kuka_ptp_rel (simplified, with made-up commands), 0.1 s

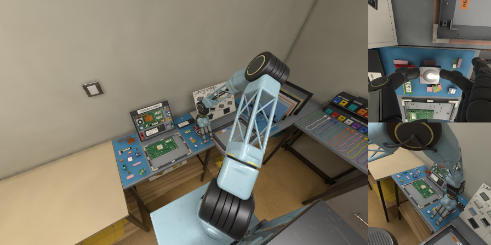R joints 55 56 36 107 -55 36 -166, 623 -286 44, 0 0 -100, -100 -4 0, 43, tips 0 -34 158, 30 106 170, 0 32 161, -30 109 169. Torso joints 563. Base. Camera 12 167 935, 62 -30 -72, -44 -90 0

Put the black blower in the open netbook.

PTP_REL {A1 -1.52, A2 -0.48, A3 -0.30, A4 1.03, A5 -0.24, A6 -0.70, A7 2.03}
GRIP(28.0)
